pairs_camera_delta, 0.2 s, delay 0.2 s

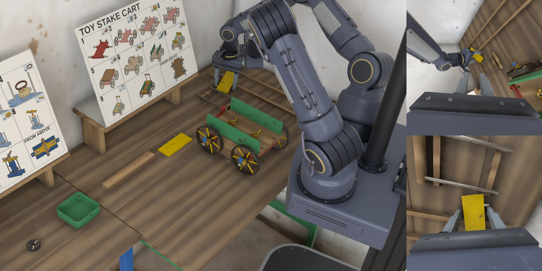R 84 -197 2047, -6 77 63, -92 -29 26, 60. L 139 -248 1741, -13 10 99, 4 99 -10, 26. Base. Camera 1967, 6 -77 -64

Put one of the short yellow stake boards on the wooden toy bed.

R: position x=+0 y=+1 z=+1 rotation rx=+0.1 ry=+0.0 rz=+0.0 grip=-37 | L: position x=-1 y=-2 z=+0 rotation rx=+0.8 ry=-0.4 rz=-0.8 | base forward=+0 left=+0 turn_left=+0.0
